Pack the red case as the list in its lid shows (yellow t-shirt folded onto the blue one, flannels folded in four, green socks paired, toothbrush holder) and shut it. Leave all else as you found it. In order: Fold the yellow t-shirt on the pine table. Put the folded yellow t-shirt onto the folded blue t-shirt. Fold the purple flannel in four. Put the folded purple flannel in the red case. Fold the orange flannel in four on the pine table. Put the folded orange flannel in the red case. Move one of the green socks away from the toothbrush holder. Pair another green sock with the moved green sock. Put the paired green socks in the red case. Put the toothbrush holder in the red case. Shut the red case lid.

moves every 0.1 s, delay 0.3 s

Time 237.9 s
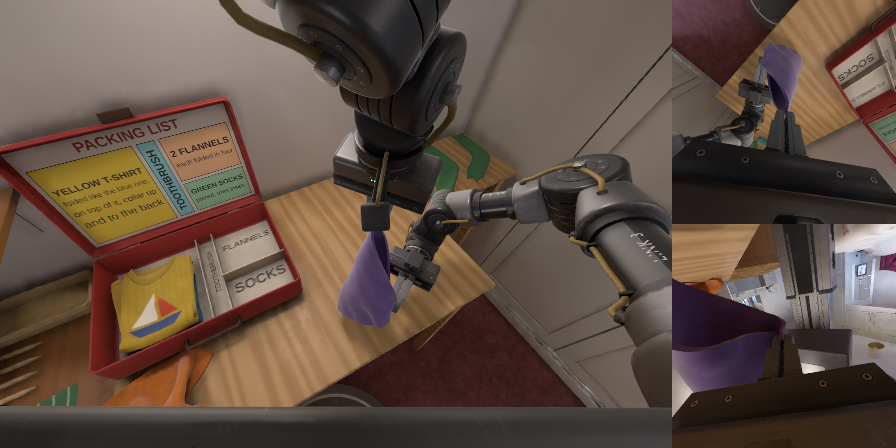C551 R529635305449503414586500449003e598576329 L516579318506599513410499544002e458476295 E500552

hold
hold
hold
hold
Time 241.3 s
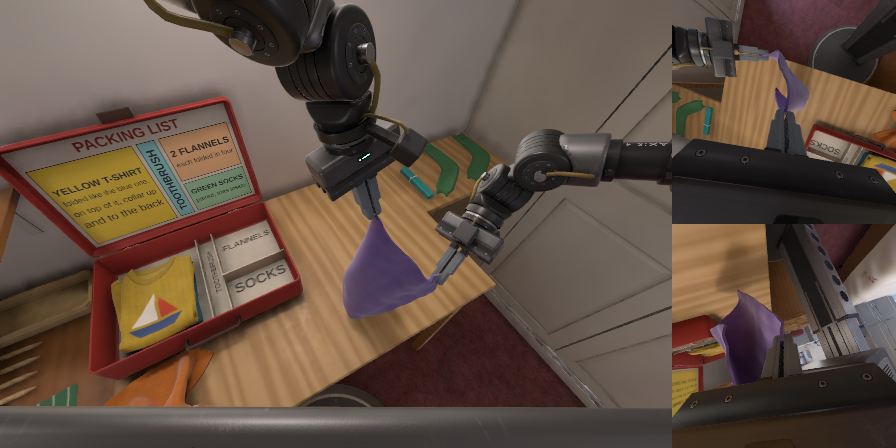C551 R551621316445561443562485423003e631545312 L514579322531595495422523442002e433490313 E500552

R515484512506505491500 L500502501494485496500
R515485511506505491500 L500502501494484495500
R513486511507505491500 L500503502495484495500
R512487511507505491500 L500503502495485496500e492505503
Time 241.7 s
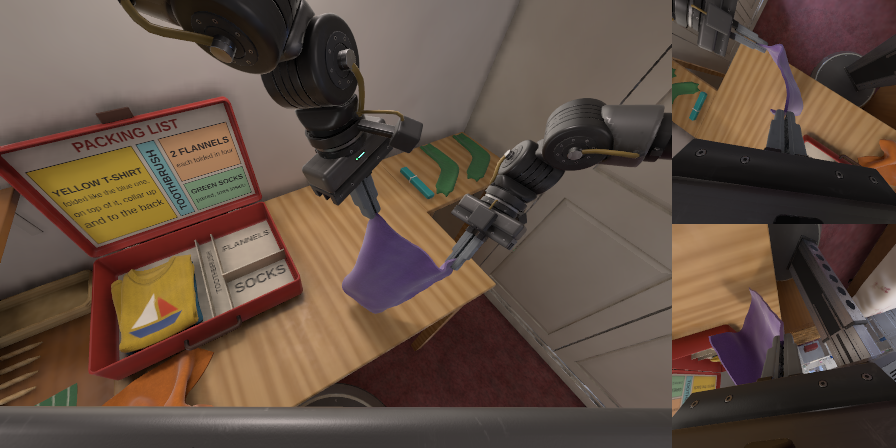C551 R558614321450573454554485417003e634537307 L515580323538592497439522424002e428493316 E500552

R511488511507505490500 L500503502495485496500
R510490510507505490500 L500503501494484496500
R508492509506505491500 L500504501495485496500
R506493508505505492500e497486498 L499506501496487496500
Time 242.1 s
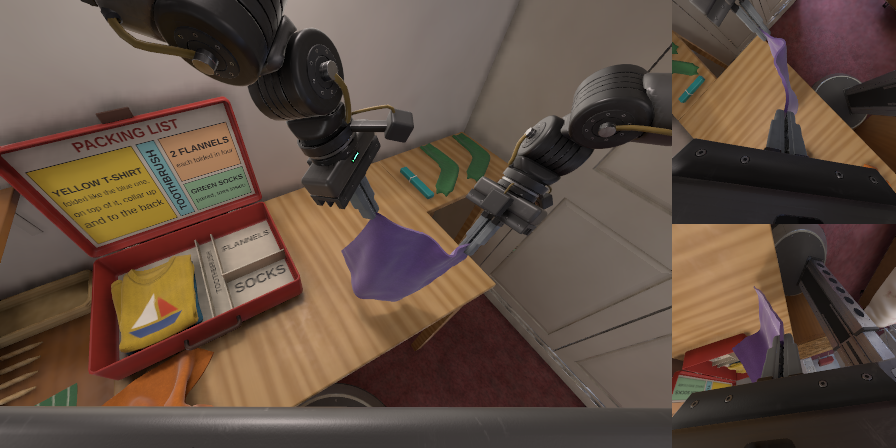C551 R564609326457583465546487412003e635530304 L515581324545590499459519411002e425496318 E500552

R505493508505504492500 L499508501496489496500
R506493509506504492500 L500510501496489497500
R506494509506504492500 L500512501496488497500
R505494508506505493500 L500514501496488497500
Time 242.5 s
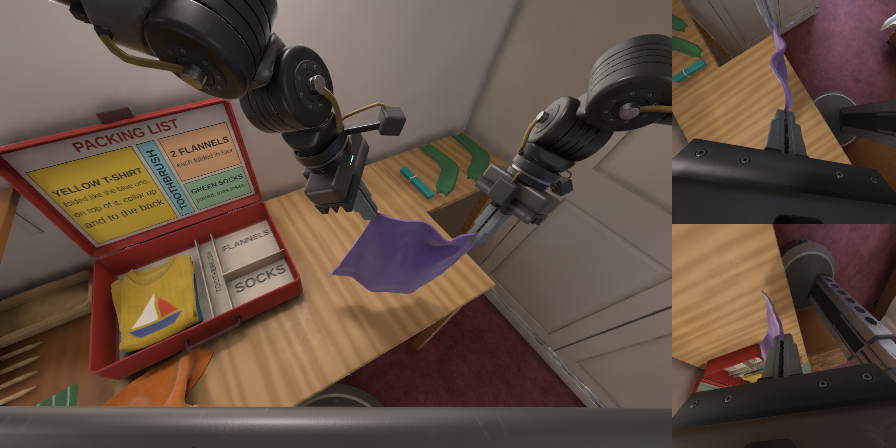C551 R567605329466591475538489408003e633525303 L515584324550587502479514403002e421500320 E500552

R504495508506505492500 L500516501496488497500
R503495509506504492500 L500516501496489497500
R502495509505504492500 L499518500496489497500e501512507
R502496508505504492500 L499519501496488496500e502513507
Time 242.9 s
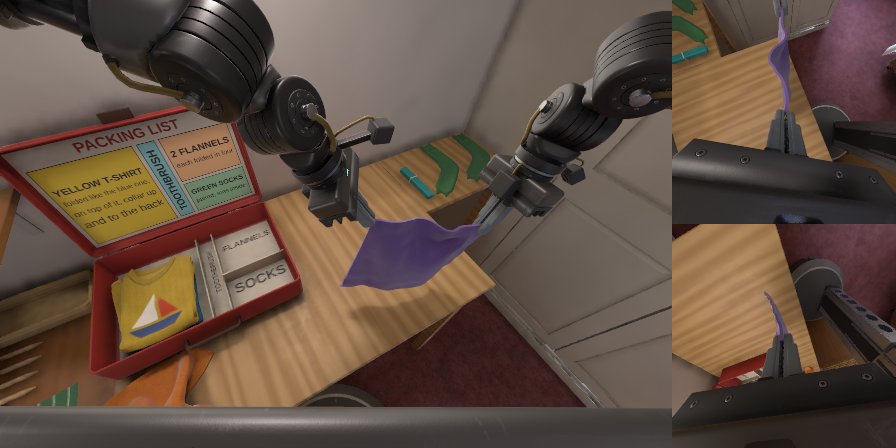C551 R569603333475596485531493405003e632521303 L515589325553585506497509400002e421505323 E500552

R501497508506504492500 L500520500496488496500
R501498507506504493500 L500519500497489497500
R500499504503503496500 L500512500498493499500
hold
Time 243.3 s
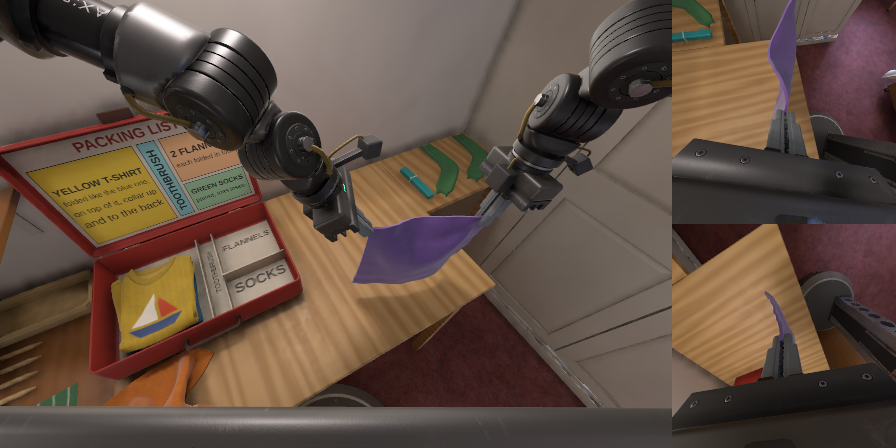C551 R570601337486599494525497403003e627517305 L515597325556583510514503401002e422510326 E500552

hold
hold
hold
hold
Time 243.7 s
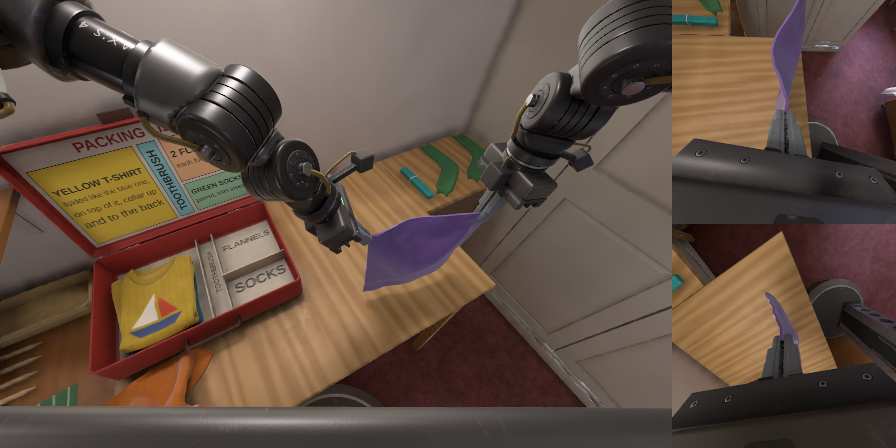C551 R570601338491600498522500402003e626516306 L515601325556582512522500402002e423513327 E500552

hold
hold
L500500500
hold
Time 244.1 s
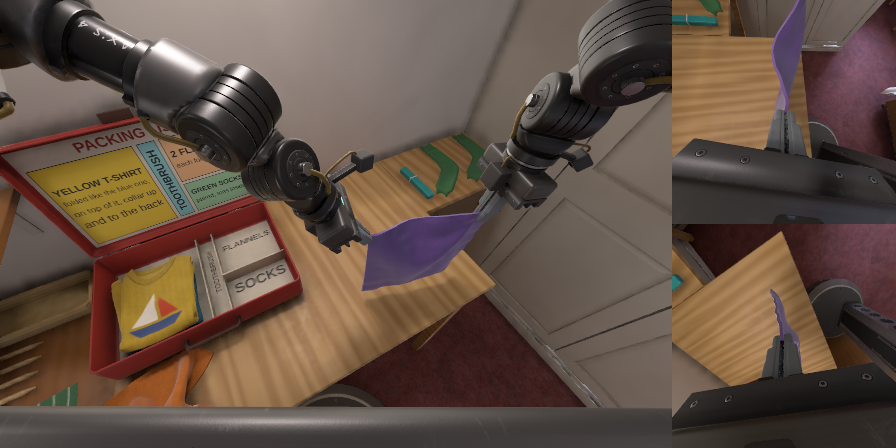C551 R570601338491600498522500402003e626516306 L515601325556582512522500402002e422513327 E500552

hold
hold
hold
hold
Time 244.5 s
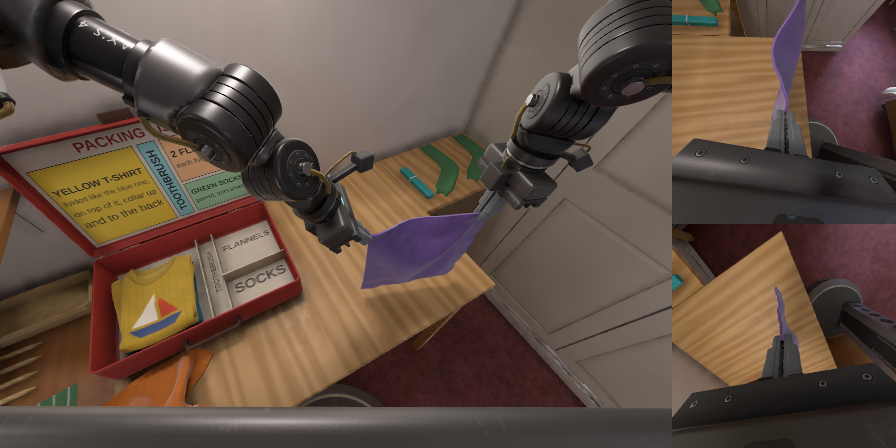C551 R570601338491600498522500402003e626516306 L515601326556582512522500402002e422513327 E500552

hold
hold
hold
hold
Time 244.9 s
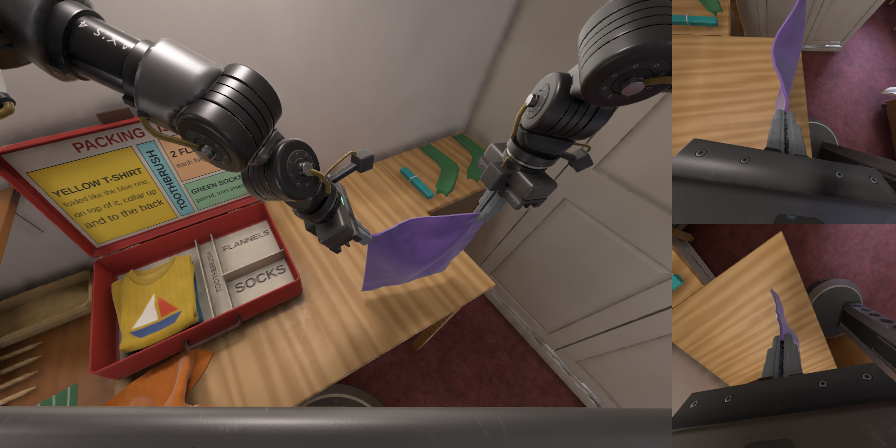C551 R570601338491600498522500402003e626516306 L515601326556582512522500402002e422513327 E500552

hold
hold
hold
hold
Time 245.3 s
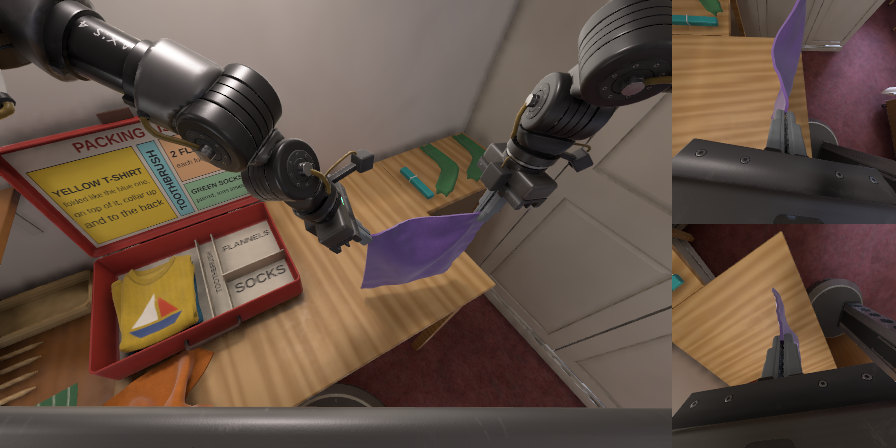C551 R570601338491600498522500402003e626516306 L515601326556582512522500402002e422513327 E500552

R500505500 L499506500
R501511501 L498512500
R501514502 L498515501
R501512502 L498514501500500501500
R501511502 L498512502
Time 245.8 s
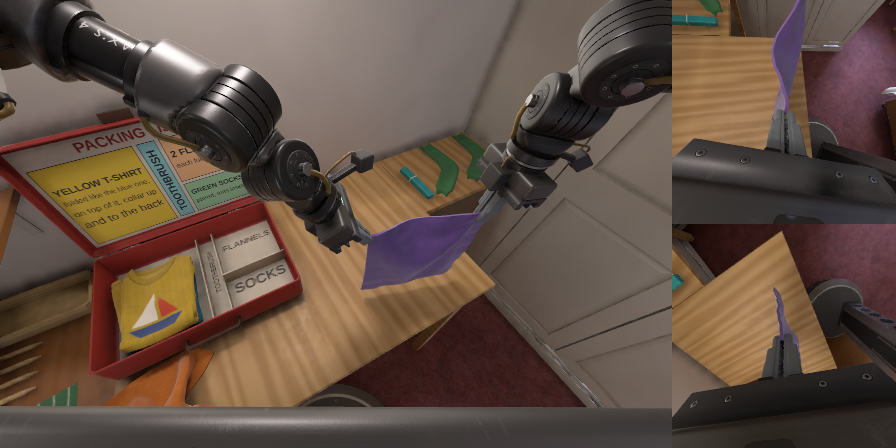C551 R570602338491600498522500403003e626517307 L514602326556582512522500402002e422515329 E500552

R501509503 L498510502
R500507506 L498508506499500501500
R499506509 L497506510
R497506514 L496505514
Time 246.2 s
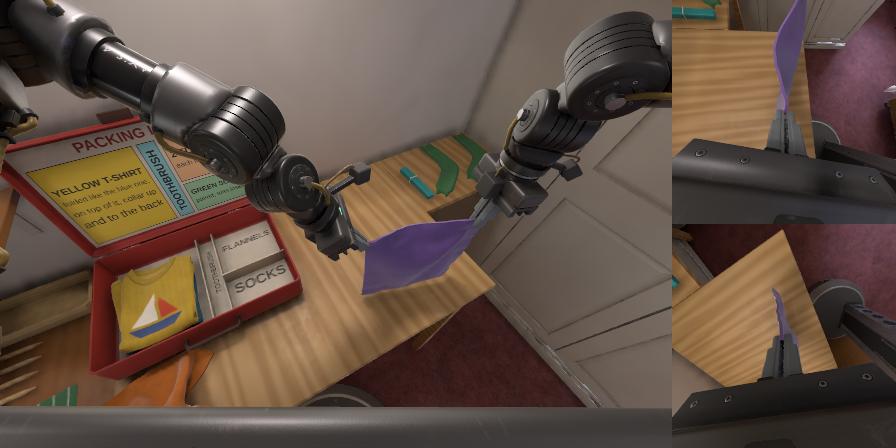C551 R571607339491600497522500403003e626520309 L514608326555582512522500402002e423519330 E500552

R496505517e489499509 L496505517
R495505519 L496505518500500501500
R495505519 L496505518
R496507517 L496507517e498503500
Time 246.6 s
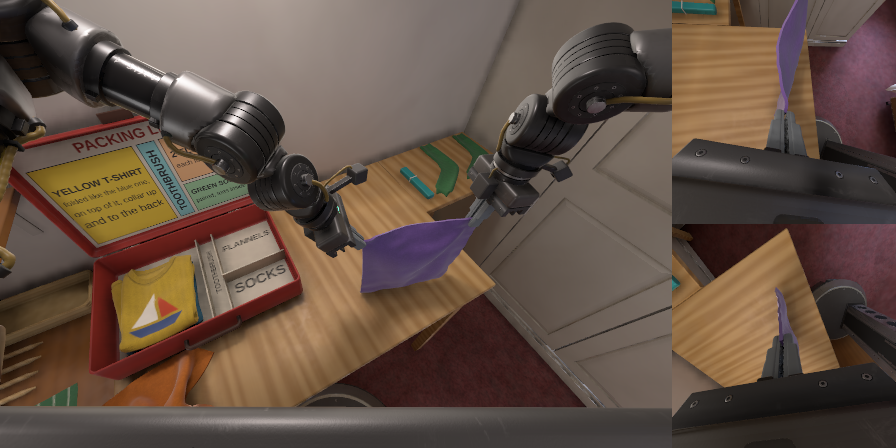C551 R570610344491600497522499403003e623521312 L512611331554583512522500402002e420522331 E500552

R496508516 L497509517e499506501
R497511516 L496511516500499501500e499508502
R496512516 L496512516
R496514516 L496514516500500501500
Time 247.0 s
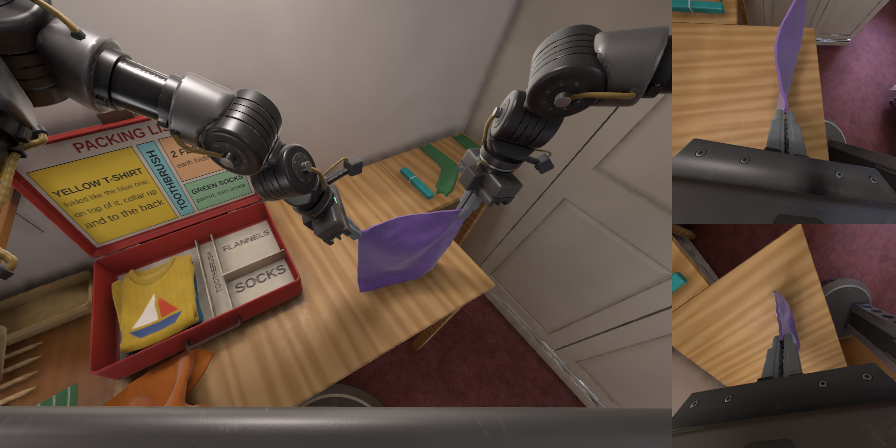C551 R568613351491600497522499402003e618523316 L511613338554584512521500402002e419524331 E500552

R496515516 L496515516
R497515517 L497516517500500501500
R497515516 L497515517
R497516516 L496516516500500501500
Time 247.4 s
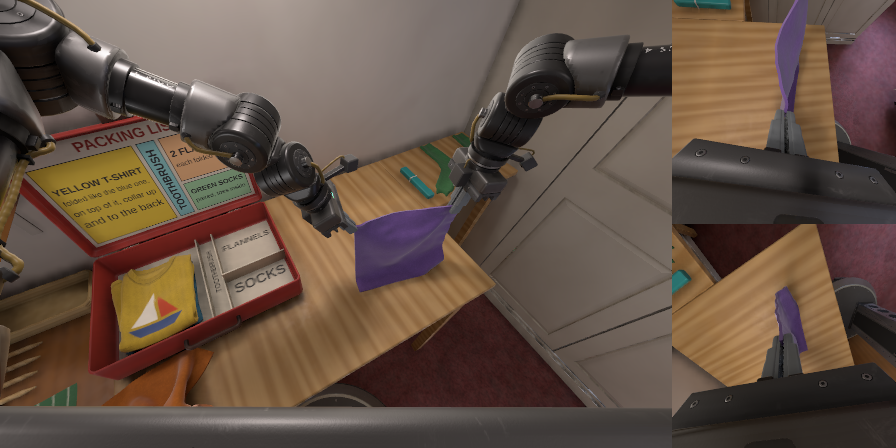C551 R567618358491600497522499403003e614527320 L509619345553584511522500402002e419529333 E500552

R497516516 L496516516
R496515517 L496516516
R496515517 L496515516
R496516516 L496516516500500501500
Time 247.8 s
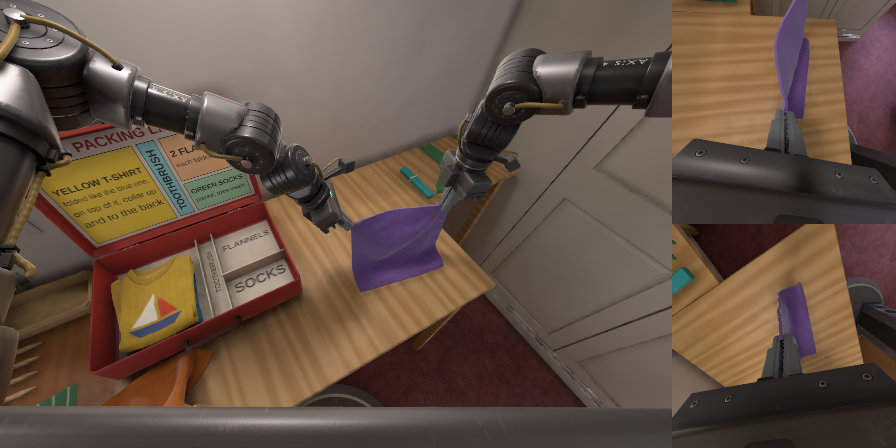C551 R565625365491600497522499403003e609531325 L508625352551585511522500402002e419534334 E500552

R496516516 L497516516
R497517516 L497517516500499501500
R497517516 L496517516500499501500
R496517516 L496517516
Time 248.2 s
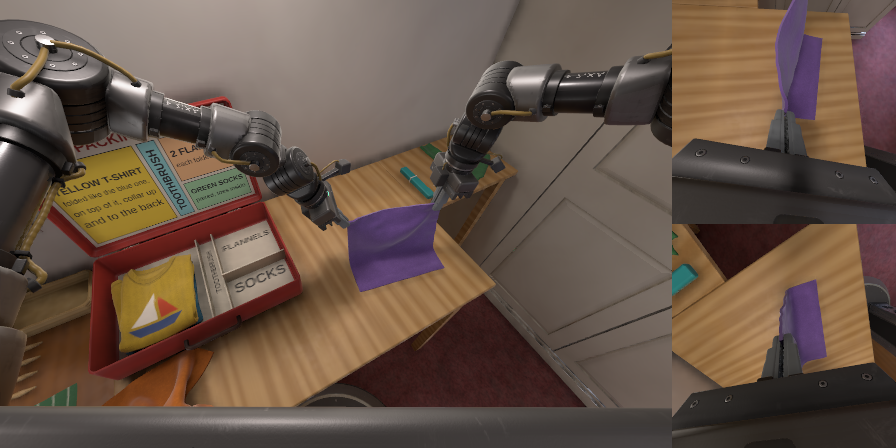C551 R564631372491600497522499403003e603537329 L507632359551585511521500402002e421540335 E500552

R496517516 L497517516
R496518516 L496518516500500501500
R497517515 L496518515
R498511510 L498511509
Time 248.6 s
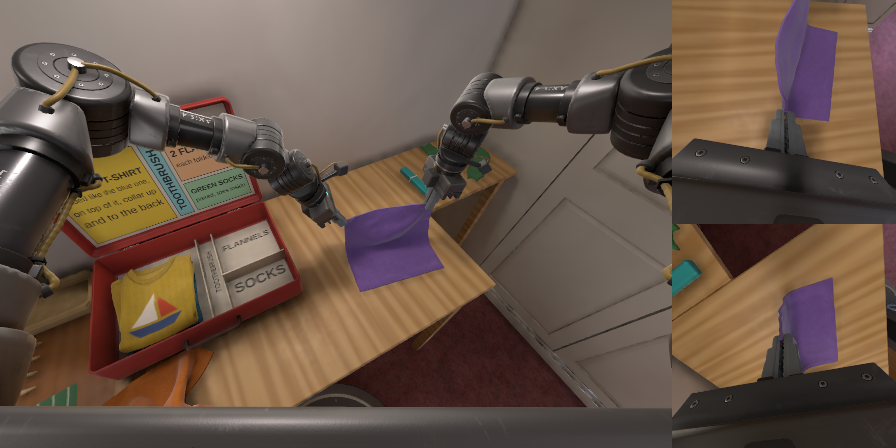C551 R562639378491600497522499403003e596543332 L505639366550586511522500402002e422546336 E500552

hold
L500499500
hold
hold
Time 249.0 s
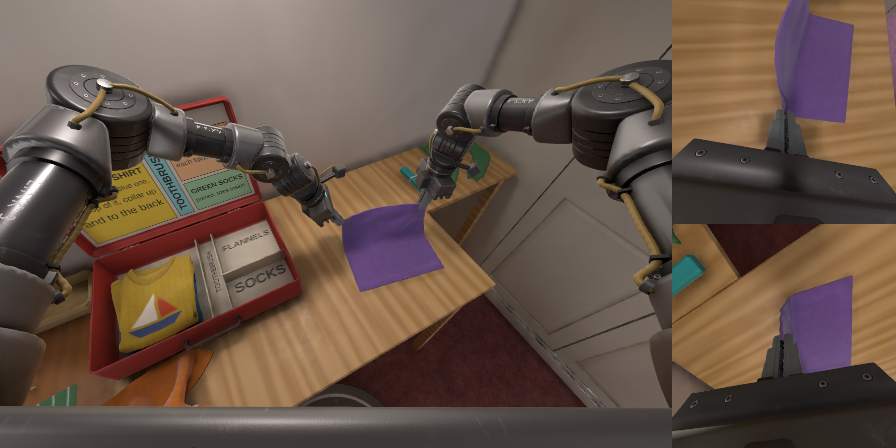C551 R561644383491600497522499403003e591547334 L504645370549586511522500402002e424550336 E500552

hold
hold
L501500500
hold
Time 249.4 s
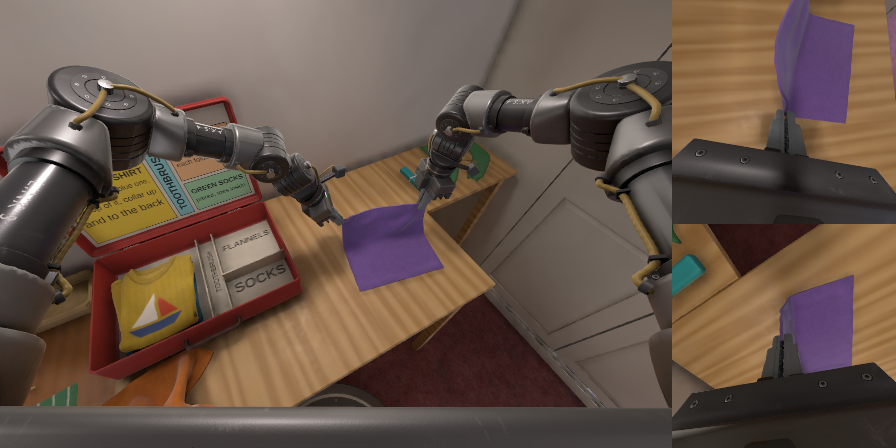C551 R561644384491600498522500402003e591547334 L504645371549586511522500402002e424550337 E500552

hold
hold
hold
R503501498504499500500e512494497 L502500496503499501500
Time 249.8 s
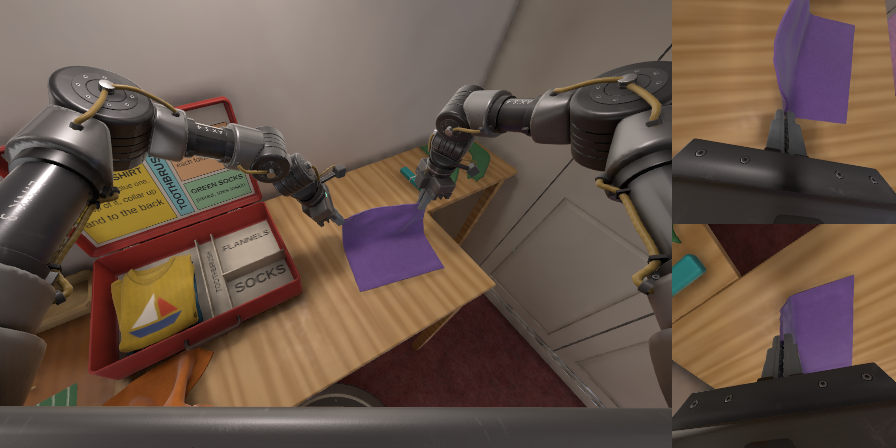C551 R561644384491600498522500402003e591547334 L504645371549586511522500402002e425550337 E500552

R505501496507499501500 L504500491506499502500
R506500495509499502500 L506501488508498502500
R506501494509498502500 L505502488509498502500
R506501494509498502500 L505501489509498502500e501503500
R505502493509498502500 L504501489509498503500e501507500
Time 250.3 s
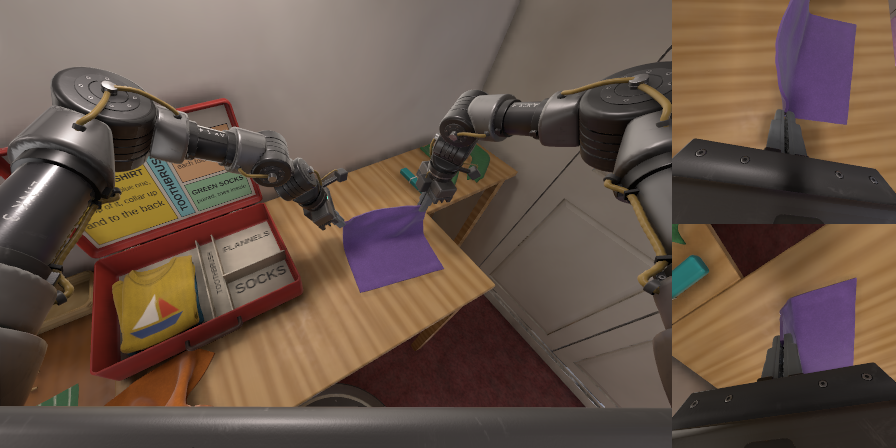C551 R562646383490599504523506403003e598547332 L505647368548586516523506403002e426550337 E500552

R505503492508498503500 L504502488508498503500e506505501
R505502492508498503500 L505502488508498502500
R506504491509498502500 L506503488508498502500
R505504490509499502500 L506503487508498502500
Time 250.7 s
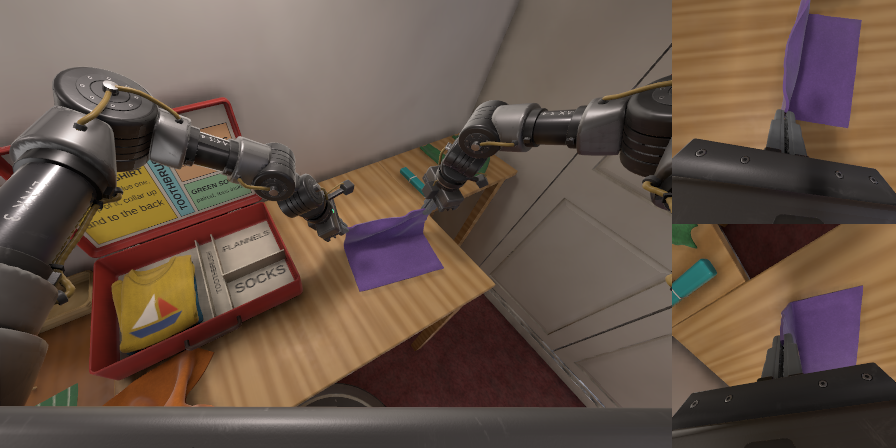C551 R565646380487598516526519405003e609546327 L507646364544585529525519405002e426551337 E500552

R504504489509499502500 L505504487509499503500
R505504489508500503500 L505505487509499503500
R505506488508500503500 L505506486508499503500
R505508486508500503500 L506507485508499504500
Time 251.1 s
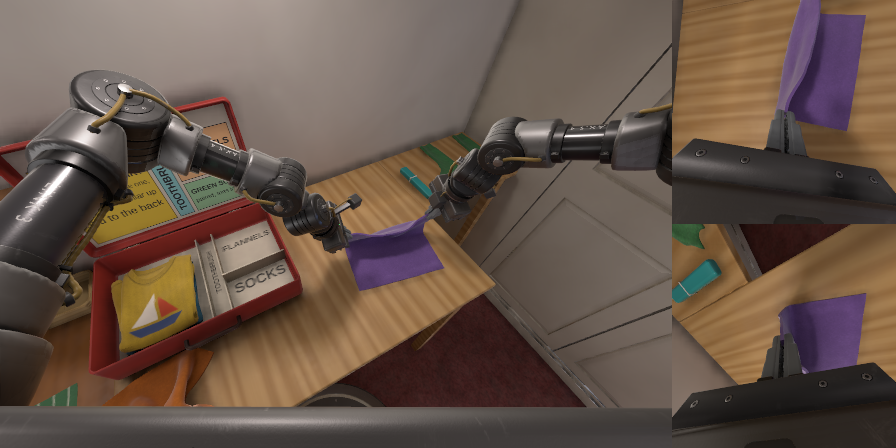C551 R567647376484595527527531409003e618548322 L509647359540582539527530409002e431552337 E500552

R505509485509500502500 L505508484508499504500
R505509485509500503500e523520479 L505509484508500504500
R505510486509499503500e523521478 L504510485508500503500
R505510486509500503500e520520479 L504510485508500503500e521520496
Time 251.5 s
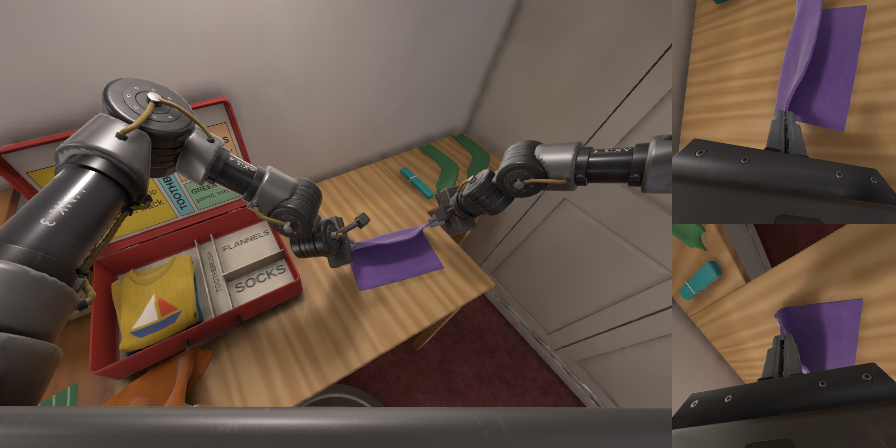C551 R569650371480590538526543413003e627553315 L512650353536579550526543413002e441555337 E500552

R504510487509500502500 L504510486508499503500e518529494
R503510487508500502500 L504510487508499503500e520529493
R503510488507500502500 L504510488507499503500e521525493
R504510489505500502500 L504509489505500502500e513525492
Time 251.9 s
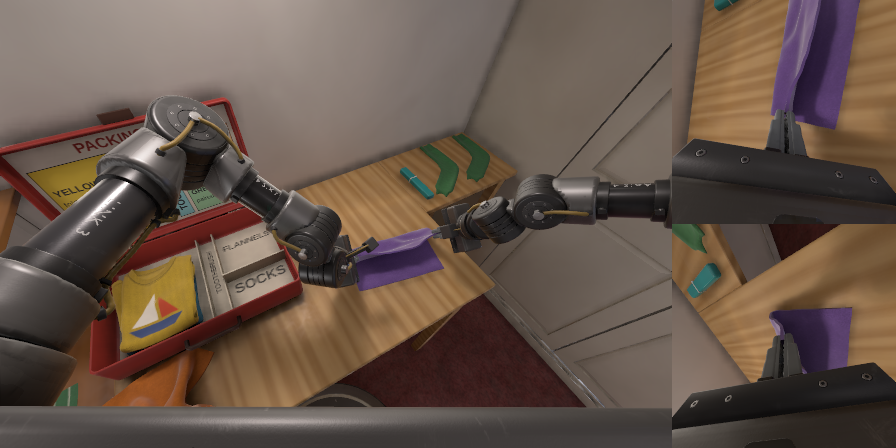C551 R571654365477584549524554419003e635561307 L513654347532574558524553419002e449563336 E500552

R504510490504500502500 L503509489504500502500e505530493
R503510490504500501500 L502511490504499502500e507531492
R503511491504500501500 L502511491504499501500e510526491
R503511491504500501500 L503511491504499501500
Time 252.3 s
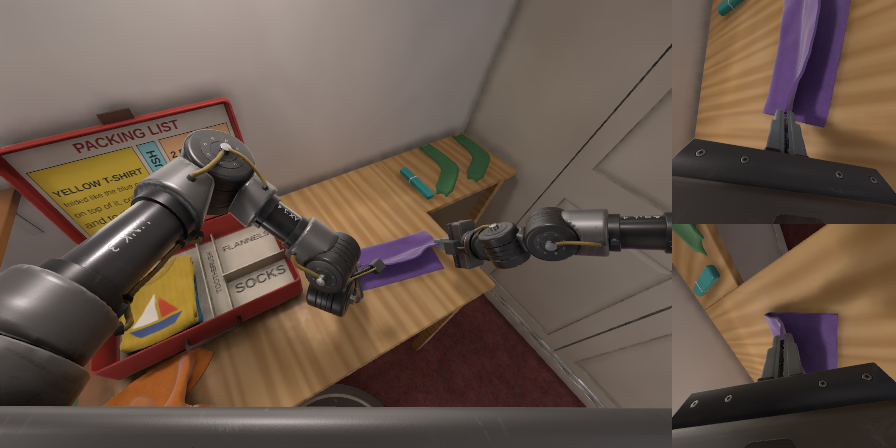C551 R572658360475579556523561424003e639566301 L515658342530570565522561424002e454574333 E500552

R503511491504500501500 L503511491504500502500
R502511492504500501500 L503511491504500502500e505527489
R502512492504500501500e504517487 L502512492504499501500e500530488
R502511493504500501500e505519484 L501511493503499501500e499527488
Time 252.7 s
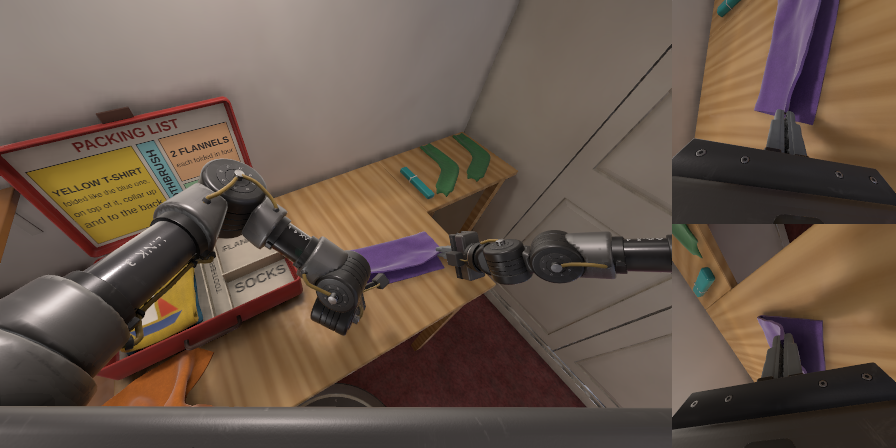C551 R574663356474576560522565427003e642571297 L516662338528567569522565427002e459584329 E500552

R502507495503500501500 L500507496e499516493
Le499506497
R500500500 L500501500501500500500
hold
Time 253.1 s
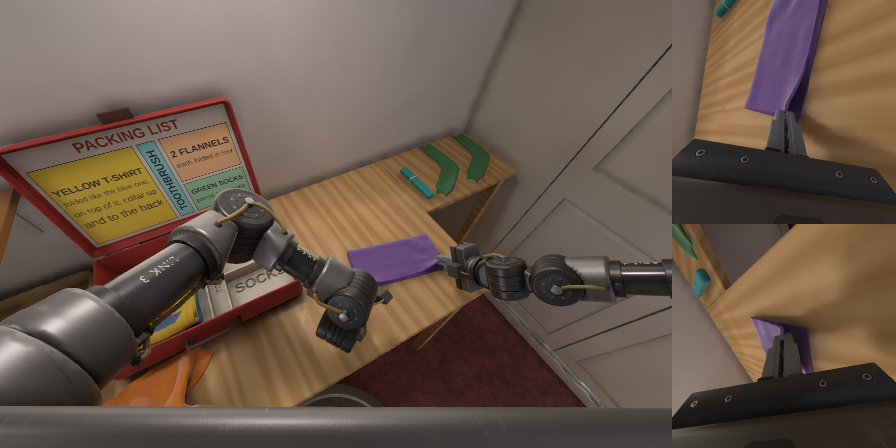C551 R575668353473572564521569431003e643578292 L517667334526565572521569430002e459594325 E500552

L499500500
hold
hold
hold
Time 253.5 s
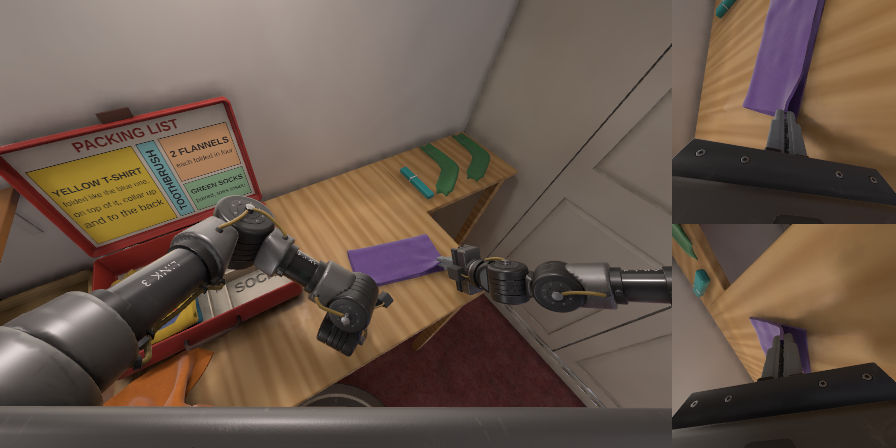C551 R575668353473572564521570431003e643578292 L517667334526564572521569431002e459595324 E500552

R500500500500500500510 L500500500500500500505
R499500500500500500504
R500500500500500500507 L500500499500500500507e494505499
R500500499 Le492508498
R500500498 L500500499500500500504
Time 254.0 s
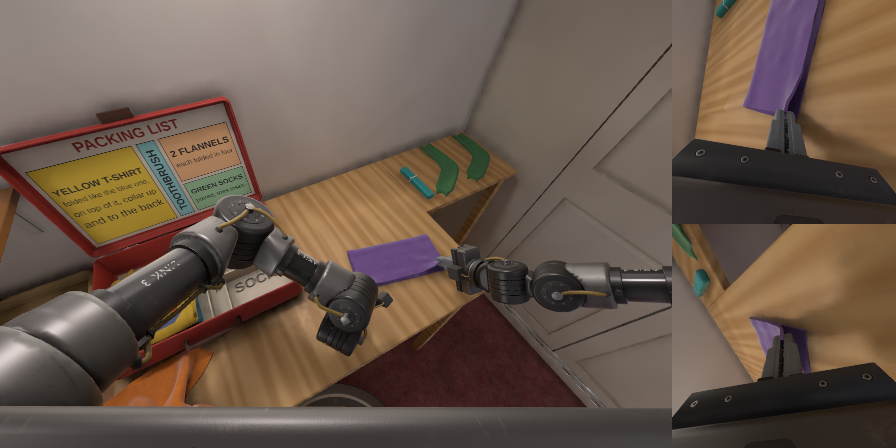C551 R575668353473572564521569431006e643578292 L517667334526564572521569431005e459594324 E500552

L501499498e494507498
R501498497 L501499496e490513495
R502496495500500500505 L499497494e485523490
R503492493500500500506 L499494493500500500503e481532484
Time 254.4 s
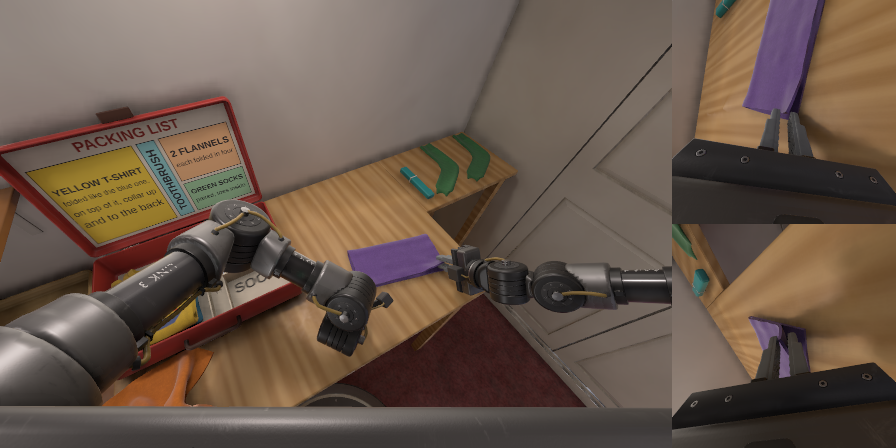C551 R575668353473572564521570431010e643578291 L518667334526564572521569431012e456597324 E500552

R503489491 L499492492e475538479
R503487491 L497490494e474536477
R502487493 L497489498e479528480
R502486495500500500503 L498488500501500500503
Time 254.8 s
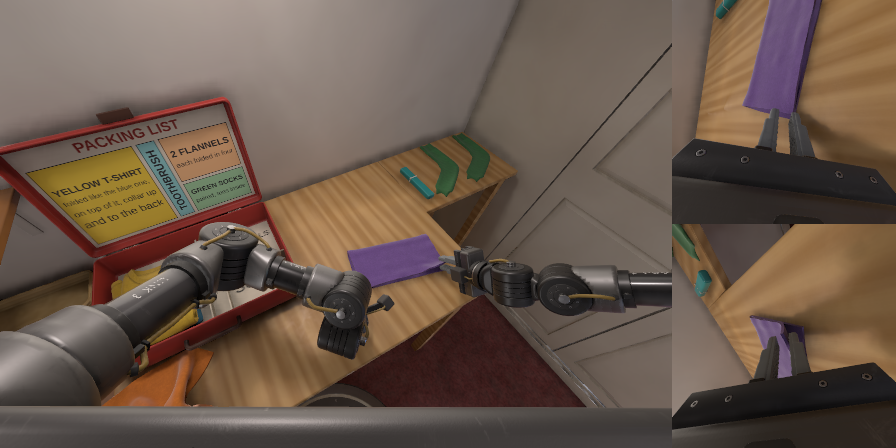C551 R576665350473572564520570431016e645576289 L517666331526565572520569431015e448610317 E500552

R502486496 L500487501
R502485497 L499487501e490513487
R501484498 L498486502e489509491
R500486498 L498487503e490507493
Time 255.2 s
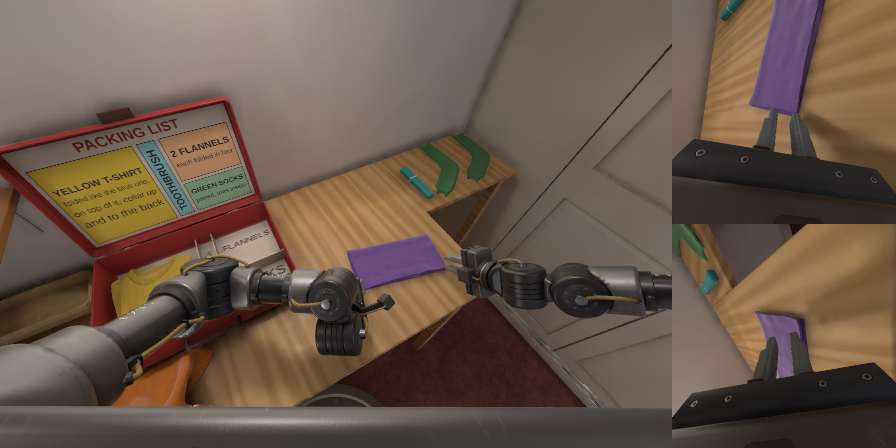C551 R577659347473572564521569431019e648573286 L517661331525565572520569431018e441621308 E500552

R500492499 Le494504496
L500497501
hold
hold
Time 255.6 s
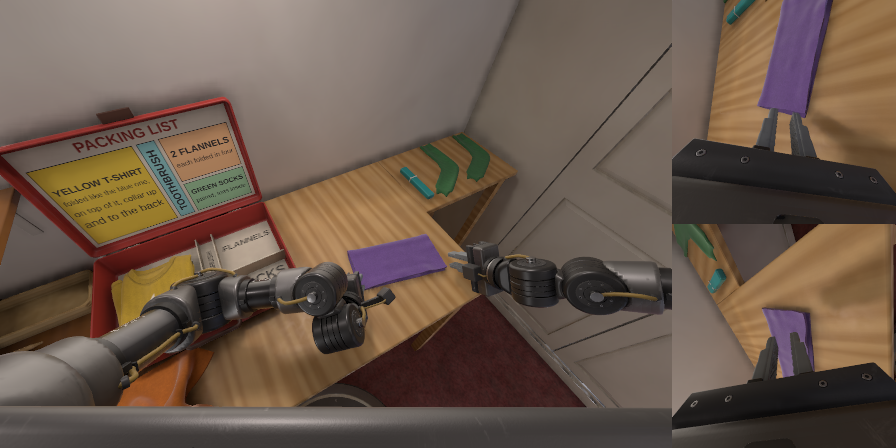C551 R578654347473572564521570431019e650570284 L516656332525564572520569431018e437624305 E500552

hold
L500499500499500498500
L500498502498499496500
L500497503496497493500
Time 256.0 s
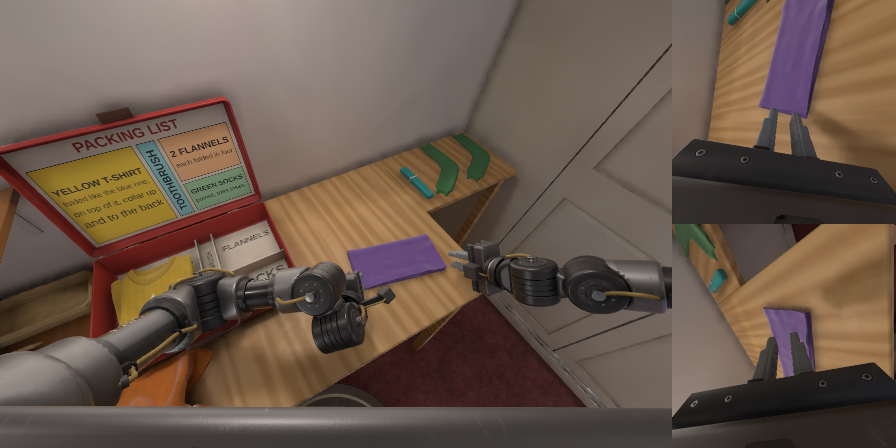C551 R577654347473572564521570431019e650570284 L516656332526564572520570431018e437624305 E500552

L500495504494496490500
L499493505493495488500
L498492506491494486500e490473524
L497492506488493484500e489466527
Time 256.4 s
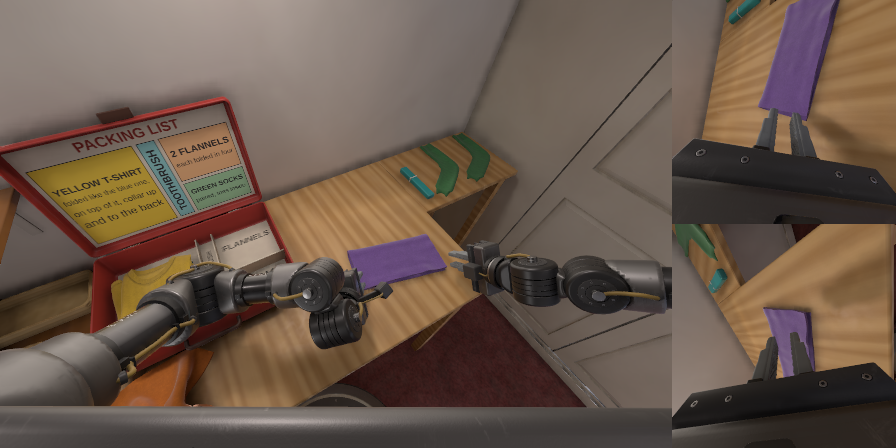C551 R577654347473572564521570431019e650570284 L516655333529565570529564429018e435620309 E500552

L494490506486491484500e486462529
L491490505483490484500e484458526
L487488503481488484500e482452527
L483489502479486485500e481450524
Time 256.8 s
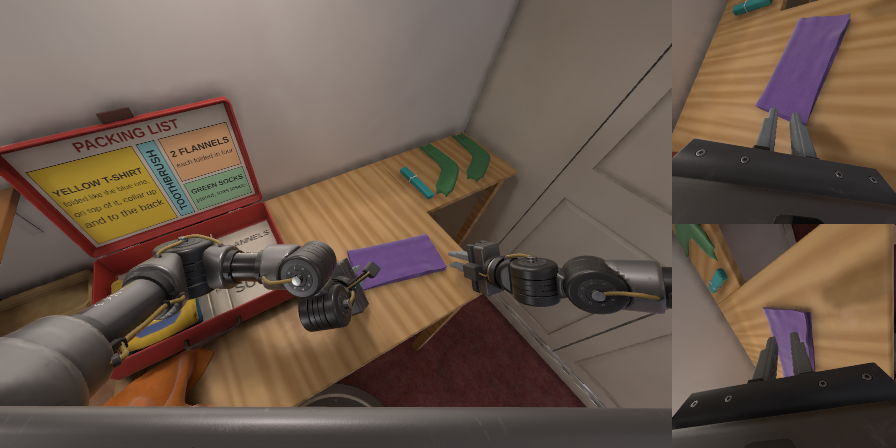C551 R577654347473572564521569431019e650570284 L515651335537568563549544424018e430608319 E500552

L479487501478483487500e482446523
L476486499476481489500e483444519
R500500500 L471485498476479491500e482441515
L468485496476477493500e481441511
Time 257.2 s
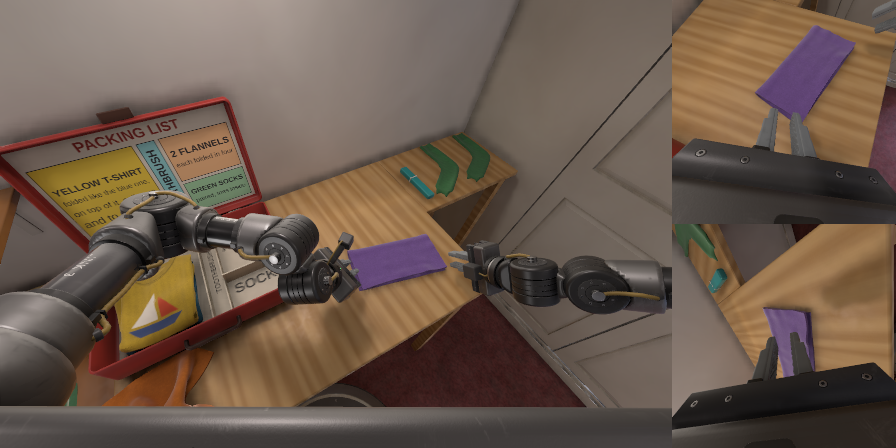C551 R577654347473572564521569431019e650570284 L508646336541576550570509429018e423587330 E500552

L466484494476476494500e481441505
L466483492477476496500e481445501
L466482491479475498500e484448498
L468482490481476499500e484451495
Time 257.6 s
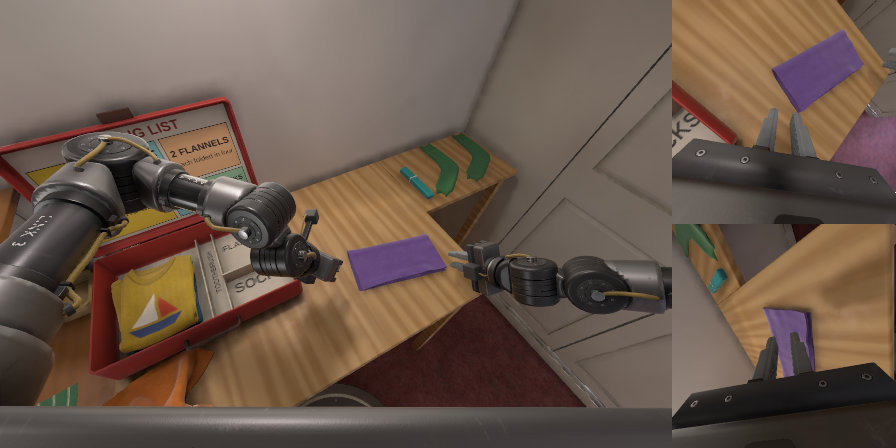C551 R577654347473572564521570431019e650570284 L495640335537586535588480457018e415564334 E500552

L470483490482477500500e485455493
L474485490484479501500e489462492
L477485490487482501500e491470492
L481488491490485502500e492475493
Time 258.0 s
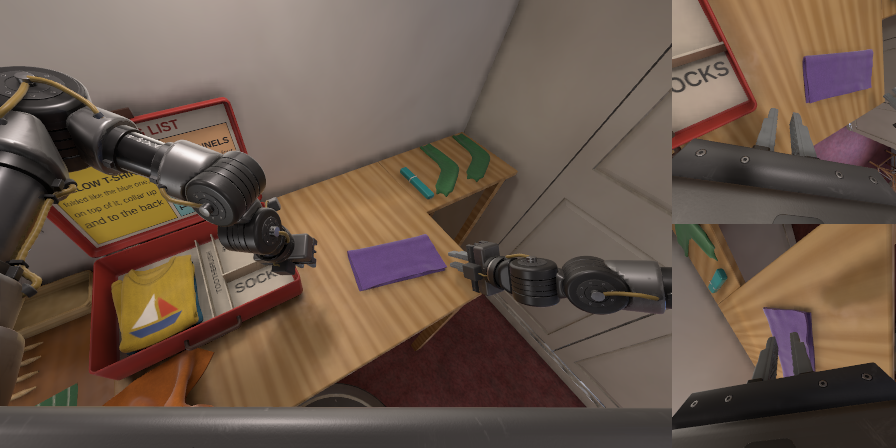C551 R577654347473572564521569431019e650570284 L482633331529593522596471497018e408543333 E500552

L486491493493488501500e495480494
L491495495495492501500
L496497498
hold
